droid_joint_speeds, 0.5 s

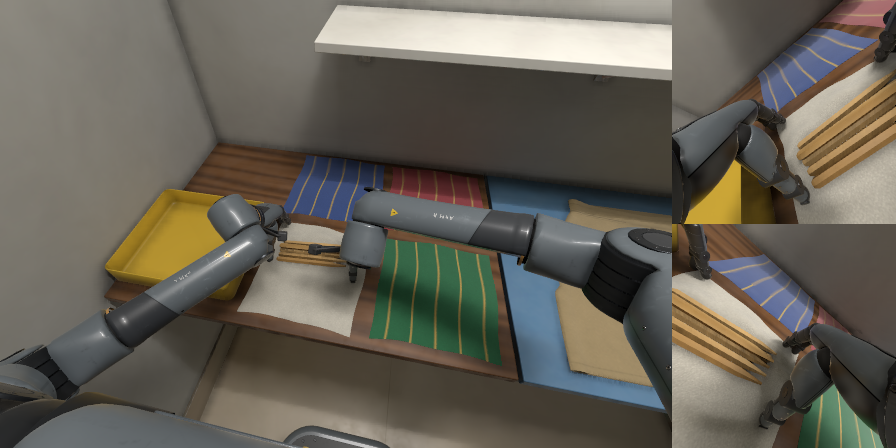R joints 66 29 -81 89 -147 69 -95, 531 46 16, 1 0 -100, 100 0 1, 96, tips 17 -13 121, 29 106 123, 6 107 124, -13 41 67. L joints 5 44 -29 110 16 -60 44, 548 254 15, 1 -2 -100, -100 -1 -1, 96, tips 17 13 122, 29 -105 124, 6 -108 124, -13 -41 67. Torso joints 677. Base. Head 11 50. Camera 124 15 627, 62 13 -77, 20 -98 0

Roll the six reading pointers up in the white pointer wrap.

[0.00, 0.01, 0.00, 0.02, -0.01, 0.01, 0.02, 0.00, 0.000, 0.000, 0.000, 0.000, 0.000, 0.000, 0.000, 0.000, 0.000, 0.000, 0.000, 0.000, -0.03, 0.01, 0.01, 0.03, -0.02, 0.01, 0.01, 0.00, 0.000, 0.000, 0.000, 0.000, 0.000, 0.000, 0.000, 0.002, 0.000, 0.000, 0.000, 0.000, 0.000, 0.000, 0.000, 0.000, 0.00, 0.00]
